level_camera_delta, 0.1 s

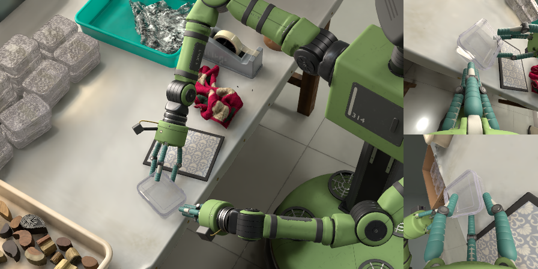R -151 1384 887, -26 61 -74, -75 35 56, 54. L -84 1400 790, -70 53 48, -14 -76 64, 6. Camera 1423, -2 80 59, 100 3 0

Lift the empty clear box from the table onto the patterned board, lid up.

R506499494499499498500 L492497513501501501502
